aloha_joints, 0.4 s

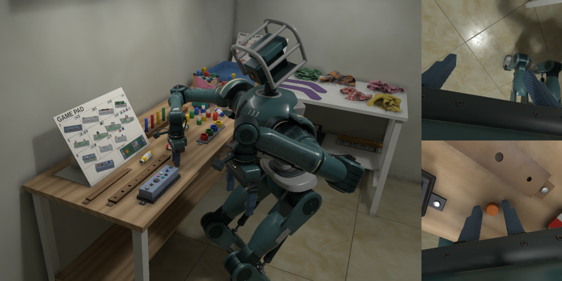R joints 72 55 -81 129 -101 92 74, 340 -193 13, -1 0 -100, -2 -100 0, 34. L joints 149 80 -122 105 -74 113 -155, 352 432 237, 0 0 -100, 0 -100 0, 110. Torso joints 255. Base. Camera 775 1193 838, -35 -82 -44, -93 37 5
[2.596, 1.399, -2.131, 1.829, -1.293, 1.967, -2.702, 1.00, 1.260, 0.968, -1.409, 2.256, -1.762, 1.611, 1.294, 0.31, 0.255, 0.000, 0.000, 0.000]

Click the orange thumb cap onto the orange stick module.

[2.596, 1.399, -2.131, 1.829, -1.293, 1.967, -2.702, 1.00, 1.260, 0.968, -1.408, 2.257, -1.761, 1.611, 1.295, 0.00, 0.255, 0.000, 0.000, 0.000]
